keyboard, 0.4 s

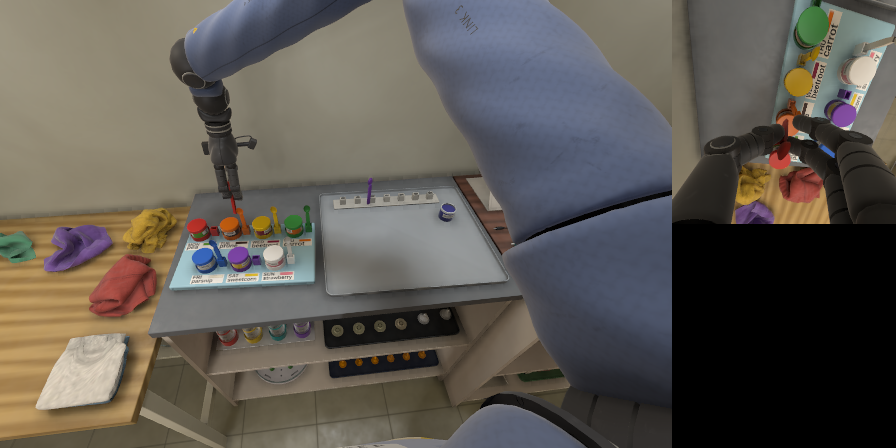R -296 544 653, -4 100 -7, 20 -6 -98, 3, tips 0 -11 175, 15 20 178, -15 9 174. Base. Head -15 46. Camera 720, 0 72 69, 100 0 0

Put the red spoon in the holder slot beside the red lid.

> a37 f3 s16 q17 x2
